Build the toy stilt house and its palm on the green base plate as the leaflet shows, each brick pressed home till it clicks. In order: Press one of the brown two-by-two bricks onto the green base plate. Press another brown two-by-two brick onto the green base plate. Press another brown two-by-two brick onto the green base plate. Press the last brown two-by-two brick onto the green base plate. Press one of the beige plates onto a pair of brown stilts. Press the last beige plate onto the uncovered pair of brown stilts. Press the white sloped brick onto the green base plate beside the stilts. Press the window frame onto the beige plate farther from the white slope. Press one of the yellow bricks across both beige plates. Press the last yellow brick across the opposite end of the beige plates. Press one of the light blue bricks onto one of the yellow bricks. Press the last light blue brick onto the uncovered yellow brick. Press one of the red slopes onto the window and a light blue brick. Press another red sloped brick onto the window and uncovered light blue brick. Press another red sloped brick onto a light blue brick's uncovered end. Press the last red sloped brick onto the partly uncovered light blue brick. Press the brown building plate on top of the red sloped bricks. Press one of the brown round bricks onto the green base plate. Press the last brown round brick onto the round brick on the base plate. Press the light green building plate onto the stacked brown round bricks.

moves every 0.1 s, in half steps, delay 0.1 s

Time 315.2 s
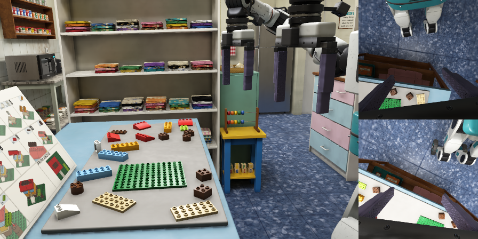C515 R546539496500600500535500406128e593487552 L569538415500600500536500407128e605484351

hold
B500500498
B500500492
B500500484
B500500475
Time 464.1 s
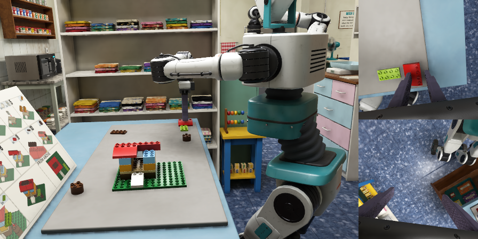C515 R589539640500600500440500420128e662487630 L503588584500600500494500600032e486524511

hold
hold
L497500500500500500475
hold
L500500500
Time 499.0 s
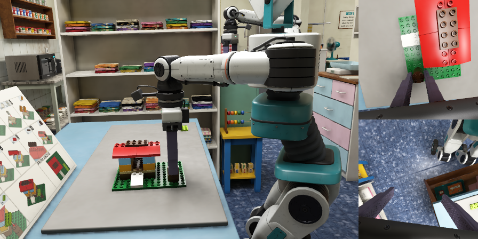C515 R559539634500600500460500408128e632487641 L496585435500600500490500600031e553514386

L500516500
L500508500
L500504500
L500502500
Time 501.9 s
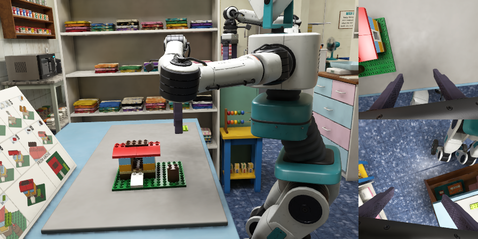C515 R559539634500600500460500408128e632487641 L498572492500600499492501600080e502522417

L505512607e450496597
L505512607e459482600
L504510606501502501500
L504510606
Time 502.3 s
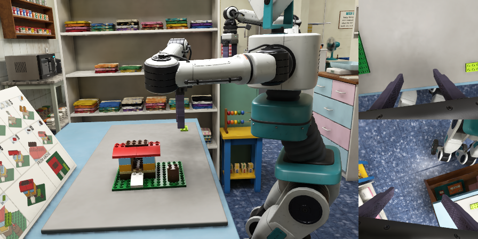C515 R559539634500600500460500408128e632487641 L499575515500600499492501600080e491521440

L503510607
L504512606503502500500
L504514606
L504516606
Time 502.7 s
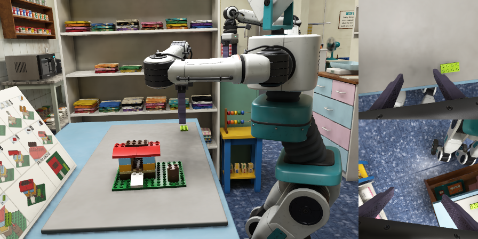C515 R559539634500600500460500408128e632487641 L500577539500600499493501600080e487521464

L503518605
L503522591
L500526568
L499522541
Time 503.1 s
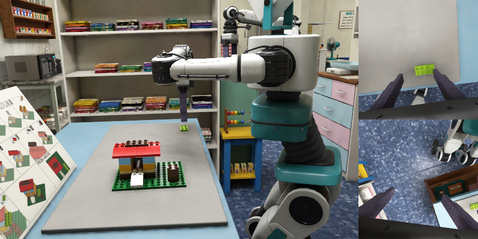C515 R559539634500600500460500408128e632487641 L501581560500600499493501600080e490522485

L499512516
hold
hold
hold
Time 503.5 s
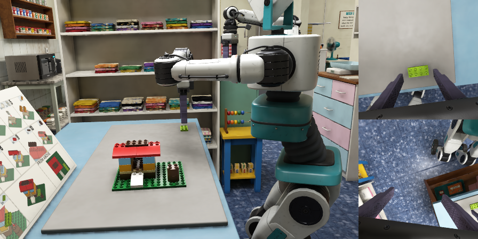C515 R559539634500600500460500408128e632487641 L501583563500600500493500600080e492523489

L500522500
L500544500
L499546499
L499532499
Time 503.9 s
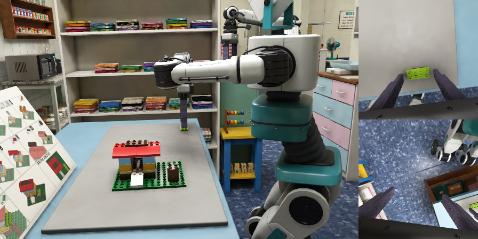C515 R559539634500600500460500408128e632487641 L501589563500600500493500600080e492526489

L500518500
hold
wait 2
L500498500500500500460
L500498500500500500460
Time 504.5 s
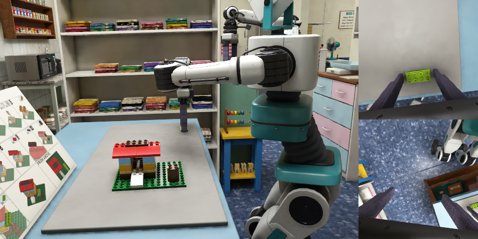C515 R559539634500600500460500408128e632487641 L501592563500600500493500600080e492528488

L500500500500500500460
hold
L500500500500500500460
L500500500500500500490
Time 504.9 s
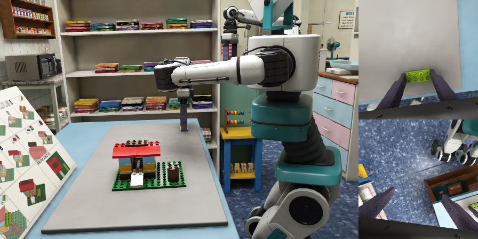C515 R559539634500600500460500408128e632487641 L501592563500600500493500600063e492528488

L500486497500500500490
L500464494500500500490
L499448473
L499448436
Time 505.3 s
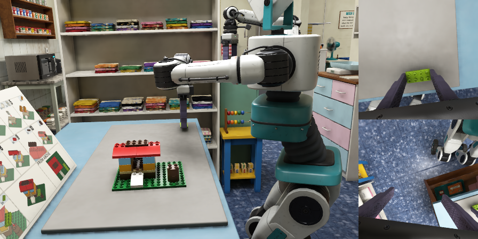C515 R559539634500600500460500408128e632487641 L501587562500600500493500600063e491526488

L496454408
L495466395
L496476391
L496482391
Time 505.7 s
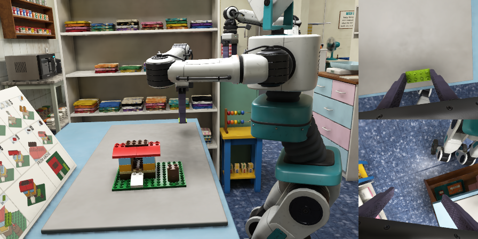C515 R559539634500600500460500408128e632487641 L500579545499600501493499600063e488522471

L496482388
L496484388499498499500
L497486390
L497486390
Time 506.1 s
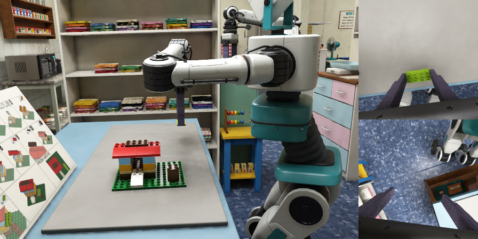C515 R559539634500600500460500408128e632488641 L499574518499600502493498600063e489522447

L496486388
L496486388496498499500
L495486390
L495484390
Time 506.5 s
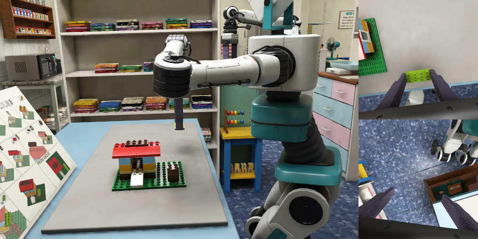C515 R559539634500600500460500408128e632488641 L498571494499600501492499600063e498521424

L496484388
L496486391
L496486391499498499500
L495486390
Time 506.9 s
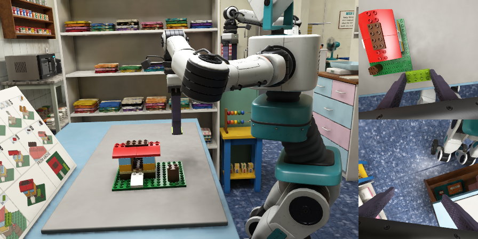C515 R559539634500600500460500408128e632488641 L497568470500600500492500600063e516520403

L495490390
L495494390
L496508397e593500463
L496530408e585500475
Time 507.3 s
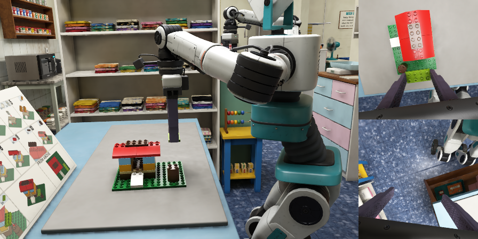C515 R559539634500600500460500408128e632487641 L496566446500600501491500600063e538518390

L497548435e559500486
L499556470
L499546493499498501500
L500522500
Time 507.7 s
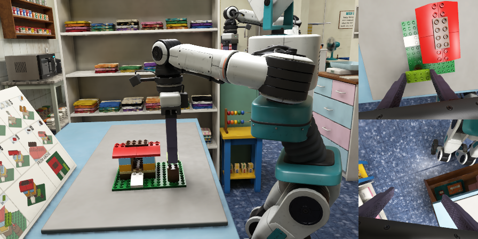C515 R559539634500600500460500408128e632487641 L496576435501600500491500600063e552518386

hold
hold
hold
L501512501
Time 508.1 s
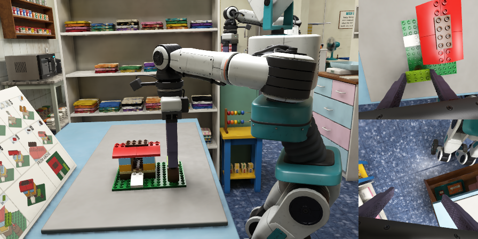C515 R559539634500600500460500408128e632487641 L496578435500600500490500599063e552518386

L503522503
L499518501
L494506500
L499504501
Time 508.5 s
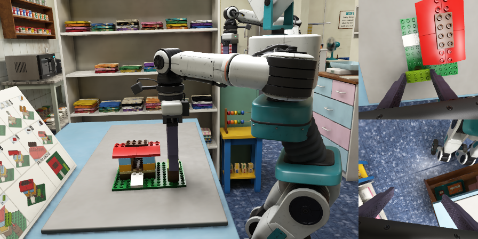C515 R559539634500600500460500408128e632487641 L496580435500600500490500599063e553518386

L503504500
L501504499
L497506497
L497508497
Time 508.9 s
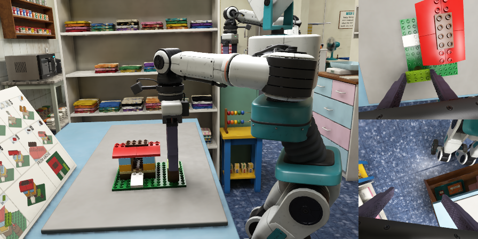C515 R559539634500600500460500408128e632487641 L496580435500600500490500599063e553518386

L500512500
L501518501
L501528501
hold
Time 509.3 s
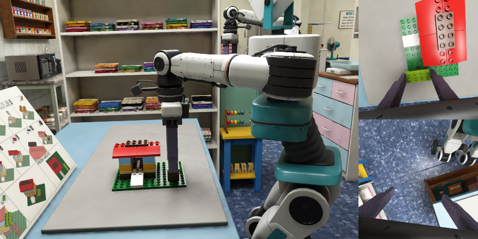C515 R559539634500600500460500408128e632487641 L496581435499600499490501599063e553518386

hold
L501514501503500497500
L501506501
hold
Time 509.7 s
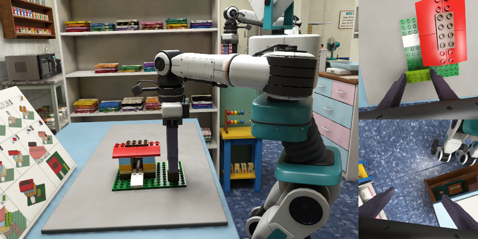C515 R559539634500600500460500408128e632487641 L496581435499600499490501599063e553518386

L501504501
hold
hold
L501504501501500499520
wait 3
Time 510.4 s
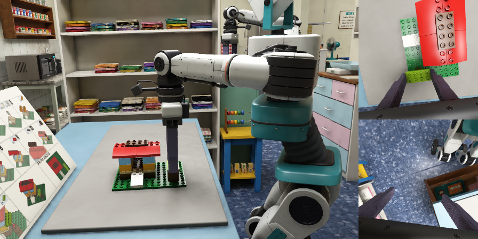C515 R559539634500600500460500408128e632487641 L496581435499600499490500599063e553518386

hold
hold
L500490500
L499472499
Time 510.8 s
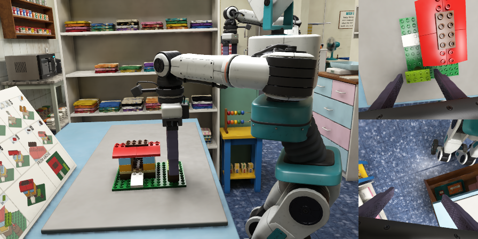C515 R559539634500600500460500408128e632487641 L496582435500600500490500599083e553518386

L499450499
L500430500e487508501
L500418500e476512504
L500412500
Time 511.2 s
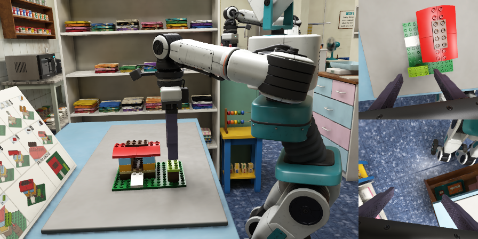C515 R559539634500600500460500408128e632487641 L496569435499600500490500599083e552518386

L500422500
L500440500
Re500502500 L500452500e480486506
Re500500500 L500454500e490470504
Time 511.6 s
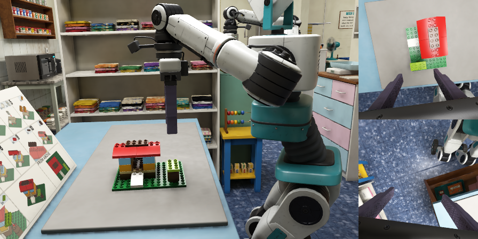C515 R559539634500600500460500408128e632487641 L496554435499600500490500599083e545519388

L500456500e500460503
L500458500e501458504
L500472500e501470504
L500488500e501488501
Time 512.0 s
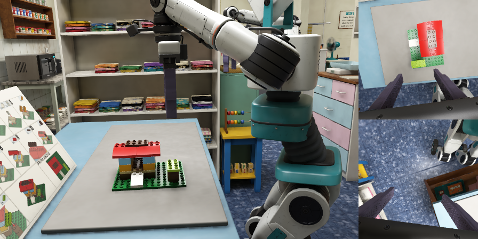C515 R559539634500600500460500408128e632487641 L496544435500600500490500599083e544511389

hold
hold
hold
hold
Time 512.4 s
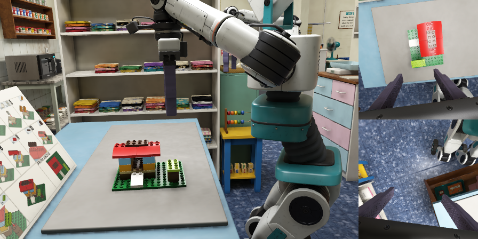C515 R559539634500600500460500408128e632487641 L496544435500600500490500599083e545510389

hold
hold
hold
hold
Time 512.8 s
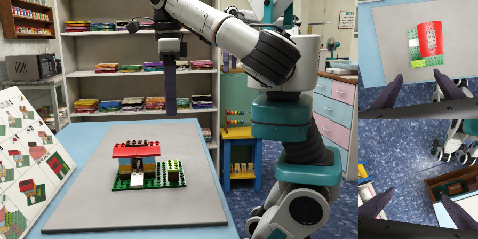C515 R559539634500600500460500408128e632487641 L496544435500600500490500599083e545510389

hold
hold
hold
hold
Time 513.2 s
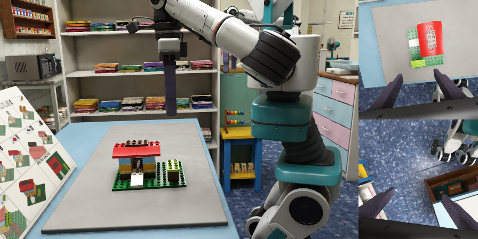C515 R559539634500600500460500408128e632487641 L496544435500600500490500599083e545510389

done
